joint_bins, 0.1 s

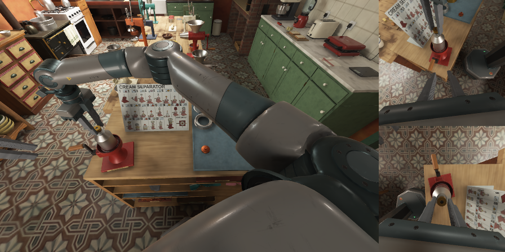R joints 90 -1 -96 65 -88 85 -164, 668 99 1108, 0 0 -100, 78 -63 0, 37. L joints 101 56 -113 88 -55 61 114, 649 316 1131, 4 -50 -86, -100 -8 0, 36. Torso joints 881. Base. Head -32 50. Camera 123 -37 1601, 54 -34 -77, -53 -85 0

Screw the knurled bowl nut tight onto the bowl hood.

128 128 128 128 128 128 127 1 128 128 128 128 128 128 128 71 128 128 128 128 128 128
